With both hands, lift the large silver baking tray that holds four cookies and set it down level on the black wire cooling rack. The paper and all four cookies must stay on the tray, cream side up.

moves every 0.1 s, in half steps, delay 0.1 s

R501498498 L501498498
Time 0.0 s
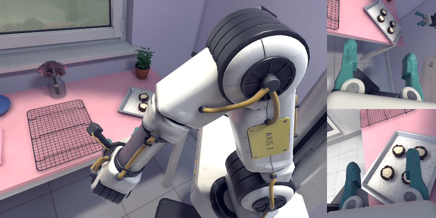C541 R541642467416535458455500589072e601558448 L491620348497541591587457522072e532531303

R497498501 L501500509498498499500
R494498504499502497500 L500500530495496496500
R490498511498504493500 L502502554490494492500
R485500518497504490495 L505504576485492488496
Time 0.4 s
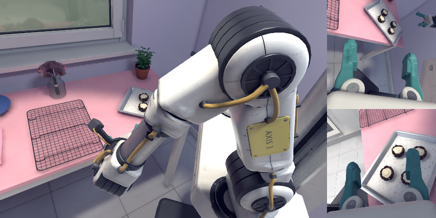C541 R540642468417536458456501590072e600558448 L491620352496543590586456525072e532530304

R479500522497506490500 L511506591481490487500
R476500526498508489496 L516508599479486486495
R477500528498508489500 L522508601479484486500
R476500526496508488494 L527508598479484488494
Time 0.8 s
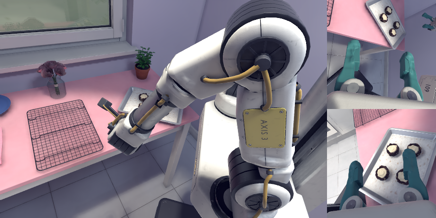C541 R536642474418542461460506591063e597558449 L493622371495555583579452537063e536529310

R474500525496508486500 L533508598479482488500
R474500527496510486492 L538510598479480488493
R473500529496510486500 L544512594481480489500
R471500528496510486492 L551512592480478491492
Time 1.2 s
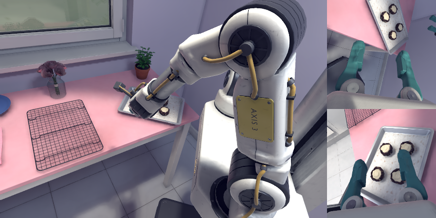C541 R530642479420548464466513593049e592557450 L500625391490567573570452553050e539529317

R471500528496512486500 L556514589480476491500
R471500530496514486492 L559518586479476493493
R468502531495514483500 L562518583479474495500e469530546
R464502532495514483497 L563518579480472495496e473534554
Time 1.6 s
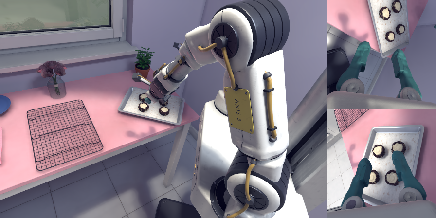C541 R524643486422555469476519595033e586558451 L511629410484578561557457570035e538531325

R461502533496516482500 L567520574482468496500e489538568
R463502534496520482500 L571526569482468498500
R463502534496522480500 L568530560484466503500
R463502534495522479500 L565536550485466507500
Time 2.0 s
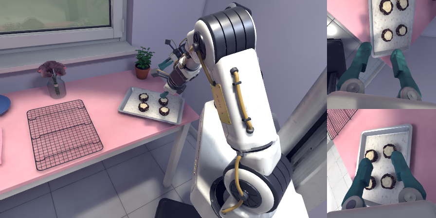C541 R516644493427564476490525596030e579559452 L524634425475586545539467586031e534539338

R464504532495524479500 L555538538490468511500
R467504527496524480500 L539540526494470513500
R474504519500522483500 L524538515500476513500
R483502511500516487500 L515532505502484511500
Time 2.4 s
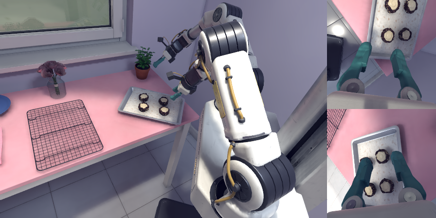C541 R509645500434573484509529595030e570559451 L534642433460586531521475595031e541549353

R494500506498512493500 L506520500503492510500
hold
hold
hold
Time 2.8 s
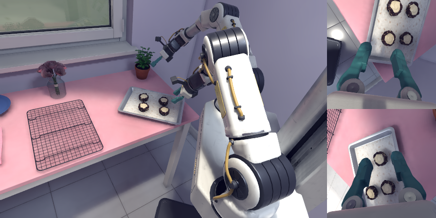C541 R507646502436576488517530594030e567559450 L535646433454584530517475595031e544553358

hold
hold
R504496495 L501498496
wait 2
R501496496 L501498496
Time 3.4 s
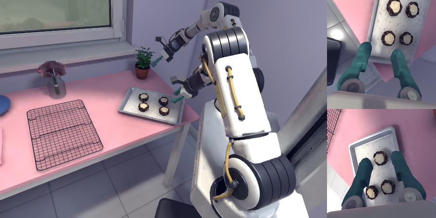C541 R508646501436576488517530594030e567559450 L535646433454584530517475595031e544552358

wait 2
R501502498 L503502497
R501514498e505520504 L503514497e508516503
R503530499e506536502 L501530498e508532503
R503542499e503548503 L501544498e503546503
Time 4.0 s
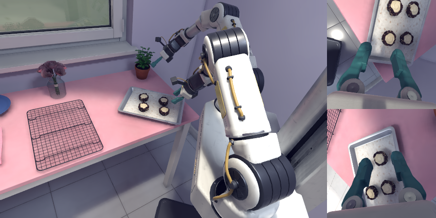C541 R507647501436576488517529594030e567560450 L535647433454584530517475595031e545553358

R501550498e499552504 L501552498e500552506
R501550496e499550504 L501550496e501550504
R501544496e499546502 L501542498e501546503
R501536496e502542501 L503538499e502544501
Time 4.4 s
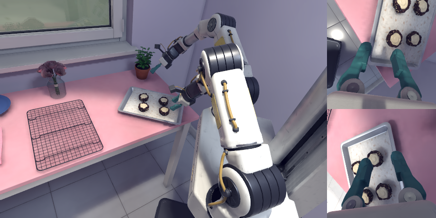C541 R507657501436576488517530594030e567570451 L535658433454584530517475595031e545563358

R501538496e502544501 L503540499e499546502
R501540498e499546502 L501542496e499546502
R501538498e499544502 L501538498e500542500
R501538498e500544500 L501538498e502544501
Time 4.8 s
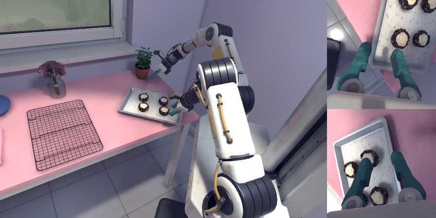C541 R507666501436576488517529594030e568578451 L535666433454584530517475595031e545572358

R503534497e501542498 L503534499e501542498
R503522499e501532498 L501522496e499532496
R501506498
hold
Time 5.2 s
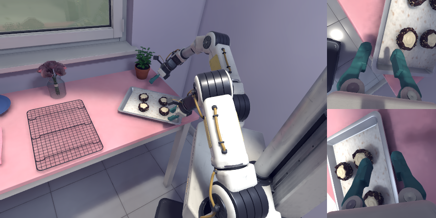C541 R508673501436576488517530594030e568586450 L535673433454584531517475595031e545580358

hold
hold
hold
R498514495 L499516504
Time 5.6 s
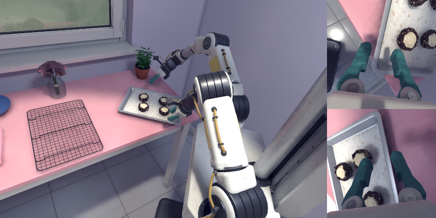C541 R507673501436576488517530594030e568586450 L535673433454584530517475595031e545579358

R490532492 L497532509
R487546489503500499500 L495544515
R485548488 L495548515
R488542487 L494544511
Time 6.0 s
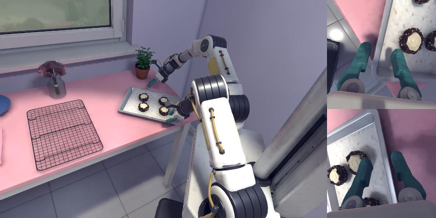C541 R505680500436576488517529594030e566589452 L534680436454584530517475595031e545584361

R489534488 L495536509
R493526489 L495528507
R494522492500500500500 L498522506
R498510495 L499514502
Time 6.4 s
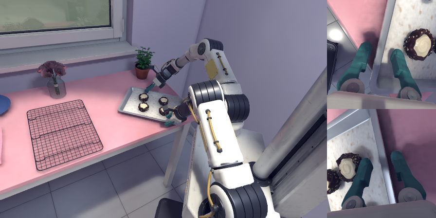C541 R503688498436576488517529594030e564595453 L532688438454584530517475595031e545592365

hold
L501498496
R501498496500500500470 L501496496500500500469
hold
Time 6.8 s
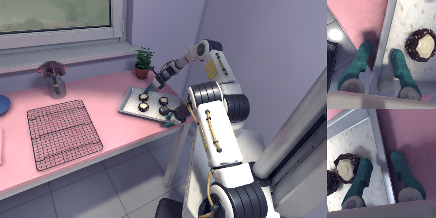C541 R503689498436576488517529594030e564595454 L532689438454584530517475595031e545592365

R501498498
hold
hold
hold
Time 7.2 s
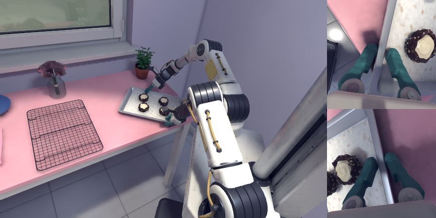C541 R502689498437576488517529594012e564595454 L532689438455584530517475595012e545592365

hold
hold
hold
hold
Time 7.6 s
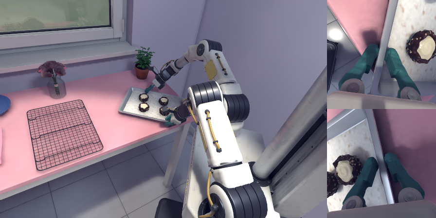C541 R502689498437576488518529594011e564595454 L532689438455584530516475595011e545592365

hold
hold
hold
hold
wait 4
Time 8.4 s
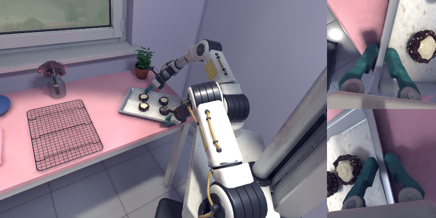C541 R502689498437576488518529594011e564595454 L532689438455584530516475595011e545592365

hold
hold
hold
hold
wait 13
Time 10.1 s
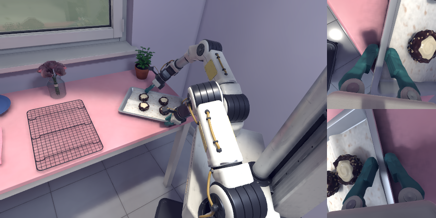C541 R502689498437576488518529594011e564595454 L532689438455584530516475595011e545592365

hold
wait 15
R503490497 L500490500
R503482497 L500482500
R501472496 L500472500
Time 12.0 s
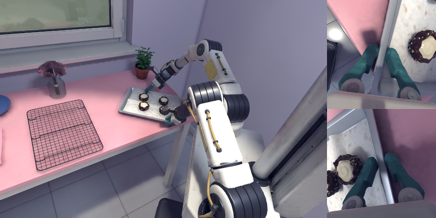C541 R502688498437576488518529594011e564595454 L532689438455584530516475595011e545592365

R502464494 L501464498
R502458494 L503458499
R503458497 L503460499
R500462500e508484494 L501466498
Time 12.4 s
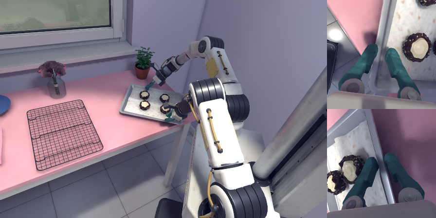C541 R503681498437577488517529594011e564589451 L532681438455584530517475595012e545587362

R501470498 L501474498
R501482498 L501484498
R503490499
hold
